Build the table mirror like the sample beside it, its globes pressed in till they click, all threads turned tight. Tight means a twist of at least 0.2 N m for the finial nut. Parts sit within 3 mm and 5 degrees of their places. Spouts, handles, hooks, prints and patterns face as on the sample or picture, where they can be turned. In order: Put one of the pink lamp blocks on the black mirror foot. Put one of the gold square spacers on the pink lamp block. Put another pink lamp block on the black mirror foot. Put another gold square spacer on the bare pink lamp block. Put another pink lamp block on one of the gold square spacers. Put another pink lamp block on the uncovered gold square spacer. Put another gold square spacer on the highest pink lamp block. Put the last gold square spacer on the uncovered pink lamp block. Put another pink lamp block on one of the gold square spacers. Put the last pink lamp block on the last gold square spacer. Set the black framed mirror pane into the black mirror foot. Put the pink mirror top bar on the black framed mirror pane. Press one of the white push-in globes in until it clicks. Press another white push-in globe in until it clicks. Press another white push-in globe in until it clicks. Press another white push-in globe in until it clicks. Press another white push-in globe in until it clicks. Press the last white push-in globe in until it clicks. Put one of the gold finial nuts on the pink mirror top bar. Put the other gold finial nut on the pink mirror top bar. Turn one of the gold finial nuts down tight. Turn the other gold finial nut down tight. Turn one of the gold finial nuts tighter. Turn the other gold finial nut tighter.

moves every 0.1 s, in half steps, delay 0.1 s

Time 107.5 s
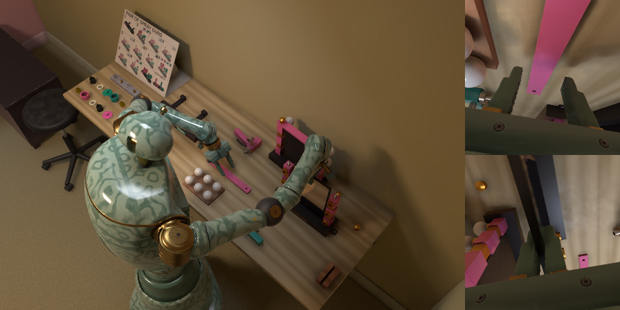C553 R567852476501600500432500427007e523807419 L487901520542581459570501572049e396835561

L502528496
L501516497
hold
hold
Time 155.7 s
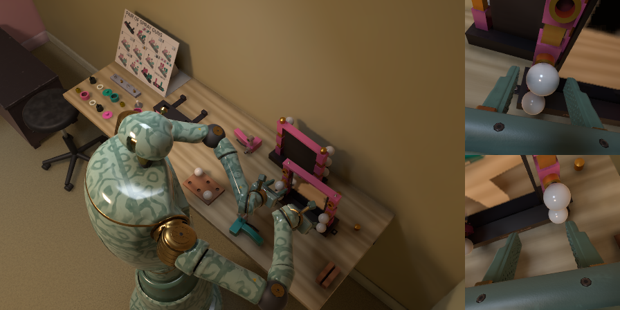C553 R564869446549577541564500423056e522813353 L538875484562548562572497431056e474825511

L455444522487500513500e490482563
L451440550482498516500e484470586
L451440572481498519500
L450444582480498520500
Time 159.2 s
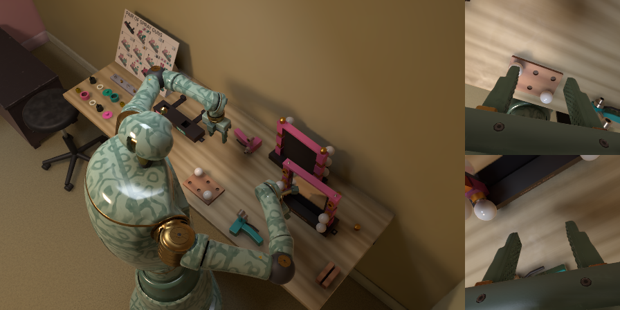C553 R538873457529594517550501413056e529812376 L476856530499600496582499443056e416806573

R410510538483516532497 L449562483470486519500
R410512541485516533500 L450562482469486518500
R410512541487516532500 L453562482469484518500
R410512541488516534500 L456562483469484515500
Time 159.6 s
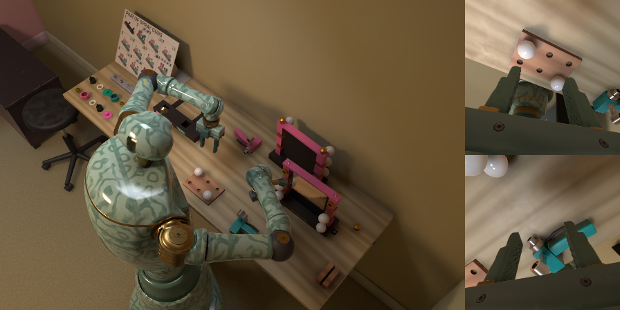C553 R519876466507600503539500408053e529811393 L465869526487595473588499452053e407811572

R410512541488516534500 L459564481469486515500
R411514540489516535500 L464562480468486513500
R410516541491516534500 L469562482468486513500
R411516542494516535500 L478554483473488510500
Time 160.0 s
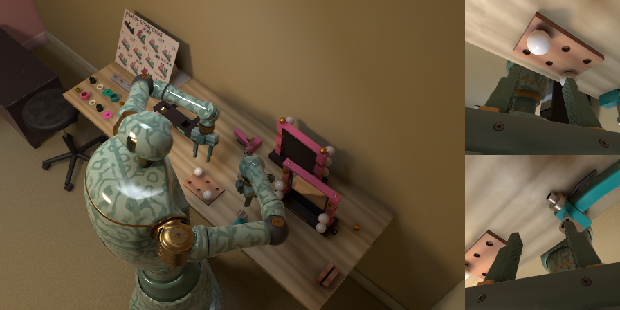C553 R501879474483598495528500404053e526814407 L457882523480585450593499462053e401815571

R413516541494516535500 L484540486479492508500
R413518541494516535500 L493522493
R413522541496516535500 L498506497496498500500
R418528538498516534500
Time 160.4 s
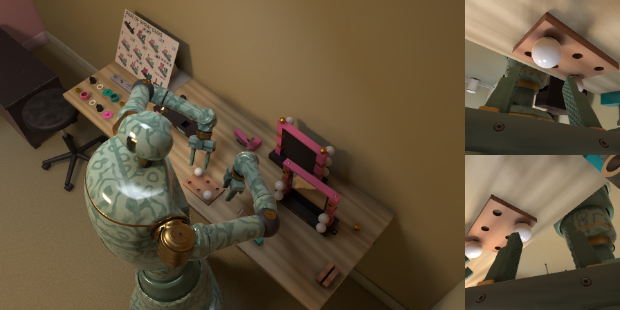C553 R482882483458590493516500401053e519821417 L454891520479574437595500468053e400820570

R424534534497516533500
R439534527498514527500
R455530519500510522500 L500500500
R478518510500506512500
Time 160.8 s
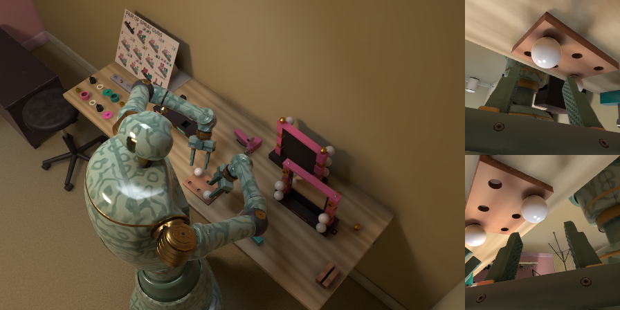C553 R466889490438578496505500400053e511832422 L454891520480574436595499469053e400820570

hold
hold
hold
hold
hold
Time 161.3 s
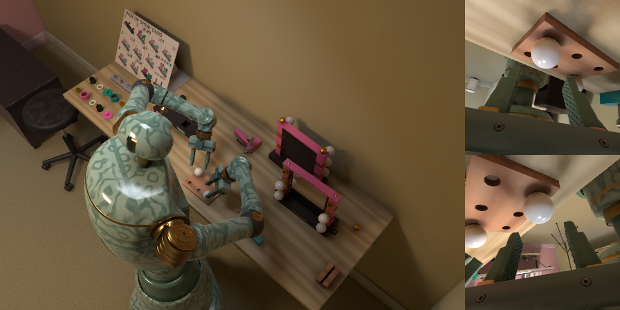C553 R464891492434575498503500400053e508835422 L454891520480574436595499469053e400820570

hold
R502500499
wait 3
R497512499501500502500 L498512497
R493526500 L498526494
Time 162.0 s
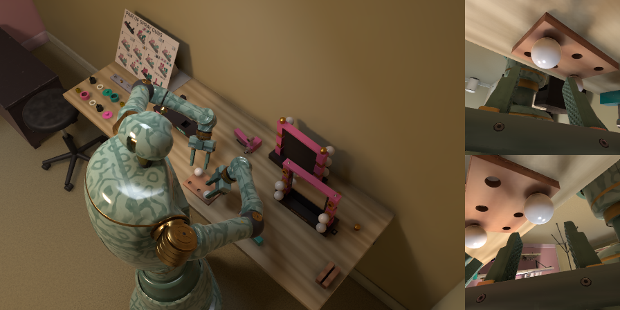C553 R464891492434575498503500400053e508835422 L454891520480574436595499469053e400820570

R490538499 L496538490
R490542499 L496542490
R490538499 L495538492
R492528498 L497528495
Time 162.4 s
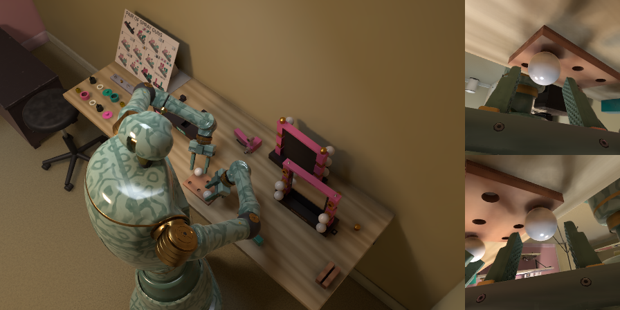C553 R462899492433574498503500400053e505839423 L453898519479574436595499469053e401824568

R496516498 L498516497
hold
hold
R500498500500500500460 L500498500502500499460
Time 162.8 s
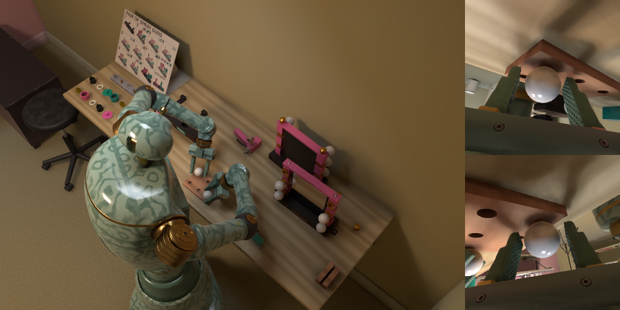C553 R461903492433574498503501400053e503841423 L453903518480574436595499469053e402826567

R500498500500500500460 L500498500502500499460
R500498500500500500460 L500500500500500500460
R500500500500500500490
R500500500500500500490
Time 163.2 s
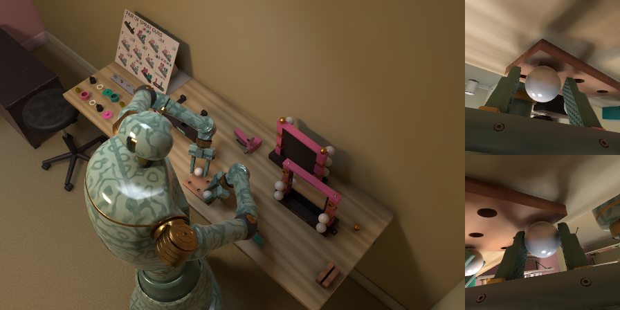C553 R461903492433574498503500400038e503841423 L453903518480575436595499469053e402826567

R500500500500500500490 L499498498500500500490
R499496498 L499496498500500500490
R501482497501500497500 L500480500503500501490
R505464497501498494500 L502460499504502500500
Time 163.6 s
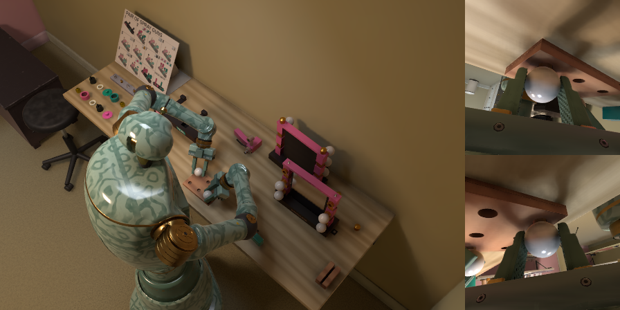C553 R461902492433574498503500400038e503841423 L453902518480574436595499469038e402826567

R515444490501494490500 L504434500511504495500
R528432485501490483500 L506416498517506494500
R545430474502486473500 L510402496525508491500
R563436465503484467500e553426483 L515398493529508489500
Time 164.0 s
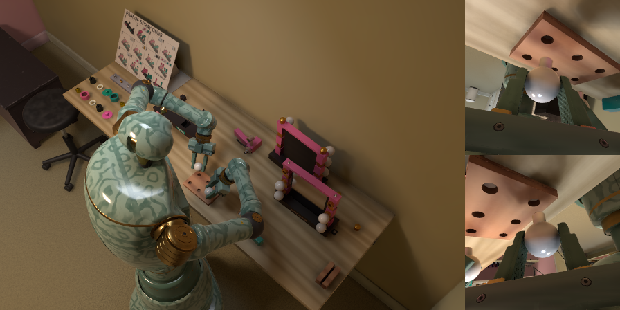C553 R465892490439579497506501400038e509834421 L454890518481580443594499467038e400819570

R575446457505482466500e550428475 L523398488530510488500
R583454455505482466500 L531398482530510488500
R587460454505482466500 L540402477532510487500
R590464455506482465500 L547406473532510487500
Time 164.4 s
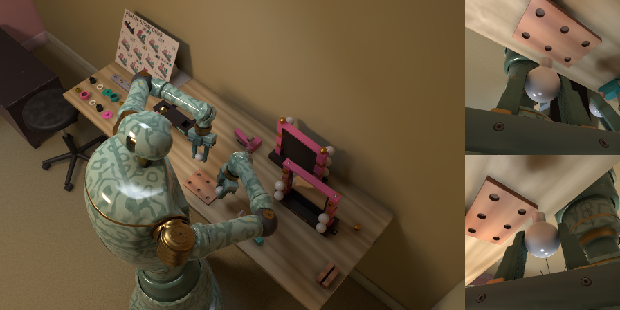C553 R479880482461592494519501402038e520820416 L458869516485592463592499460038e403811572

R591466454509482466500 L554412466531510485500
R591470454509482466500 L562416460531510485500
R592472455510482467500 L569424456531510485500
R595472456510482467500 L577432453530510483500
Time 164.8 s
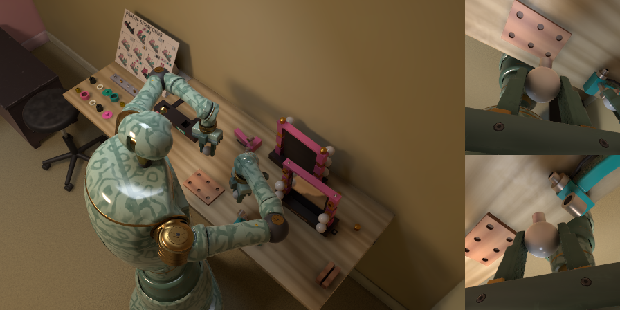C553 R498873472485599496531501405038e527810405 L468850509494599486589499454038e424805571

R595472456513484468500 L582442450530510483500
R594474457515484467500 L585448448529510482500
R592476458515482467500 L589460446530510481500
R593478460516482469500 L593470445529510479500
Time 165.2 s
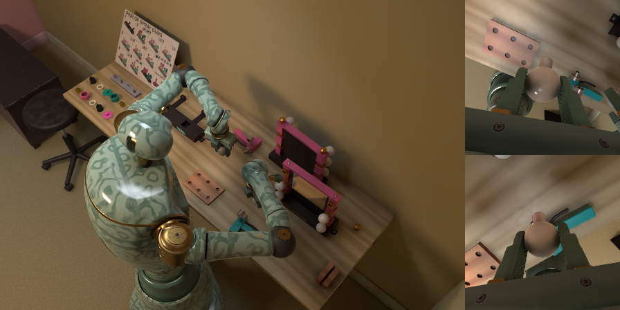C553 R518868463508600505543501410038e530806390 L485838499505600508585500447038e450792560

R594478461517484470500 L598484445529510479500
R595478463518484469500 L600496448527510478500
R595478463520482468500 L601514454527510478500
R595482463521482470500 L600528460527510476500e551538420
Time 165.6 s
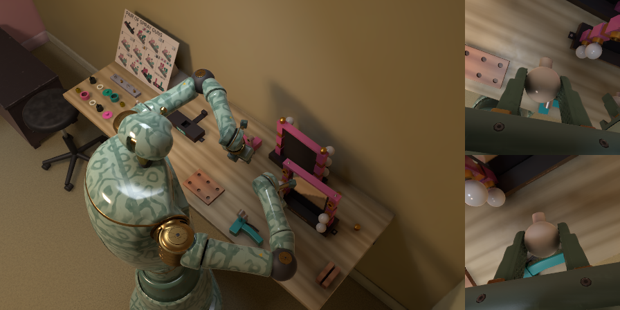C553 R538863455528594519554501416038e529807373 L505834488520594528581500442038e468783541

R597482467522482472500 L594546469527510476500e543562423
R598484471522484472500 L588562477527510476500
R596488479522484472500 L576576492525512477500
R593492486523484473500 L563584502524512478500
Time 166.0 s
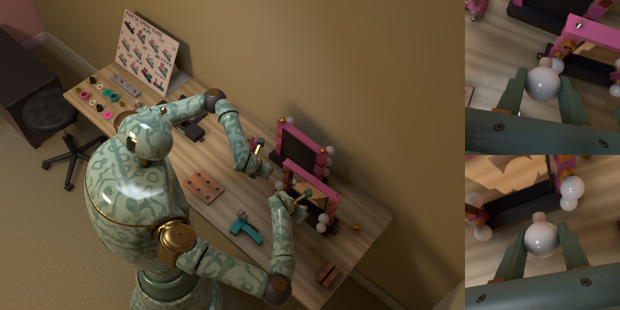C553 R558859448543582538565501424038e524809356 L525842481537582544577499437038e478793524

R579498494520486480500 L544578510520510480500
R559500500516490485500 L529562512515508483500
R531500504511494491500 L513538509508504490500
R509500504
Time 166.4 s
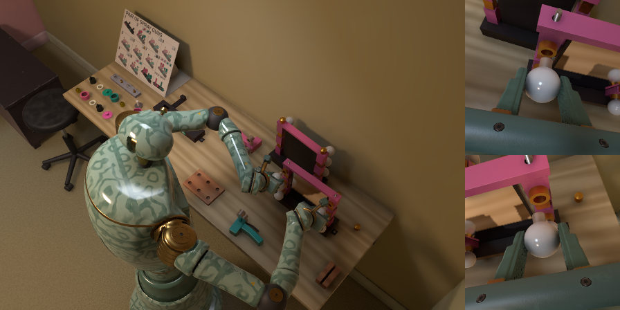C553 R575859446550569553572500431038e521812351 L536857481551568552573498432038e478808518

L498504501
hold
hold
hold
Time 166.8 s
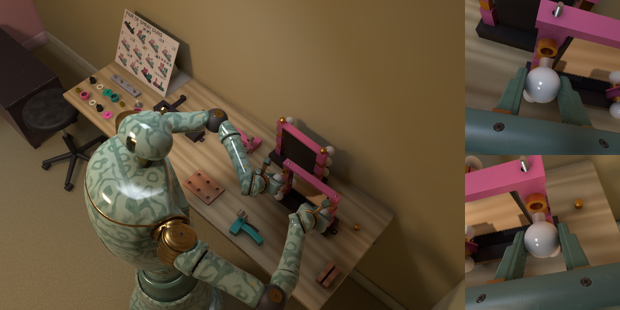C553 R577859447551566555573500432038e520812350 L537859482552567553573498431038e478810518

L497500502
R498498504
L498500501
hold
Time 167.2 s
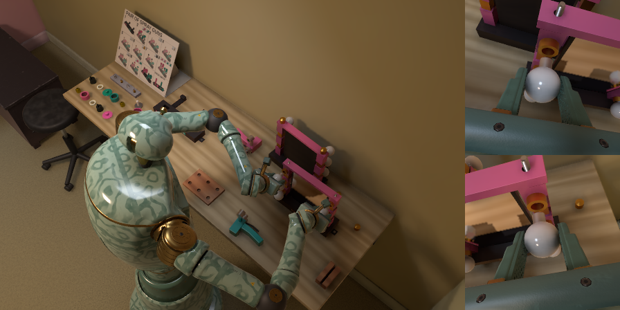C553 R576859447551567555573500432038e521812351 L537859482552567553573498431038e478810518

hold
R497500499
R499500503 L501500502
R505498504 L503500505
R508498509 L508498509
R509498511 L510498512
